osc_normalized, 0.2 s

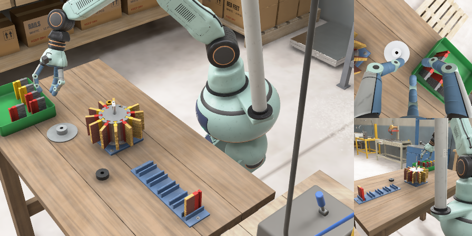R 602 -27 151, 33 36 -88, 60 -79 -10, 43, tips 0 -29 147, 25 15 146, -26 15 147. Base. Camera 528 1509 1120, -20 -78 -60, -97 25 0

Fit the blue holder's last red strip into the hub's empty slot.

[-0.185, 0.301, -0.004, -0.015, 0.029, 0.261, 0.39, 0.000, 0.000, 0.000, 0.000, 0.000, 0.000, 0.000, 0.000, 0.000, 0.000, 0.000, 0.000]
